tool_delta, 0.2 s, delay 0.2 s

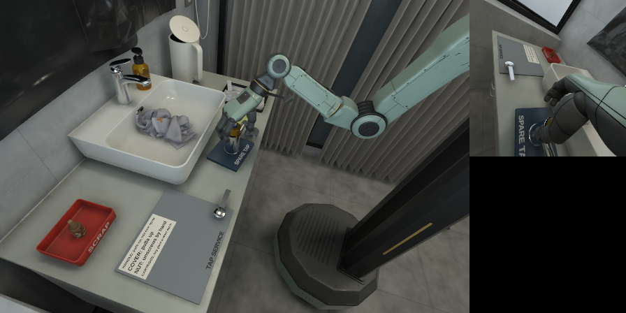R 62 554 609, 0 100 0, -88 0 -47, 63, tips 20 15 149, 31 98 150, 8 97 150, -13 48 79. Base. Camera 684, 7 74 67, 100 -10 0

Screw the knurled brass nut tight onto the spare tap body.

R491496494500500500501t500500500i500500500m500500500r500500500 B500500500
